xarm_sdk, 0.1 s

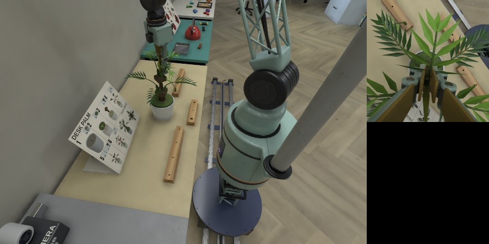R 485 -306 1048, -6 -6 -100, -70 71 0, 11. Base. Camera 251 574 1583, 9 -68 -72, -99 -15 2
arm.set_servo_cartesian([485.1, -306.1, 1048.2, 179.9, -4.7, -135.4])
arm.set_gripper_position(53)
base.move(0.0, 0.0, 0.0)

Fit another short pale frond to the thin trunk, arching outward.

arm.set_servo_cartesian([485.0, -306.1, 1048.1, 179.8, -4.7, -135.4])
arm.set_gripper_position(122)
base.move(0.0, 0.1, 0.0)
